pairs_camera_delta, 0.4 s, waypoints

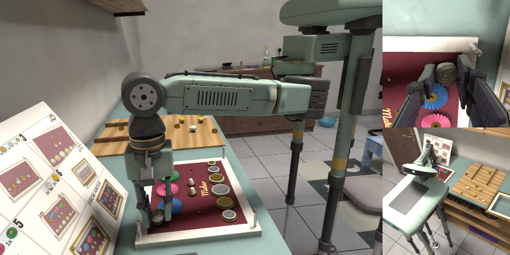R -70 172 500, 6 94 35, -99 8 -7, 28. Base. Camera 383, -5 -94 -35

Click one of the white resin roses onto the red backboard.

position x=+0 y=+7 z=+3 rotation rx=-0.1 ry=-0.2 rz=-0.2 grip=-28 | base forward=+0 left=-1 turn_left=+0.0
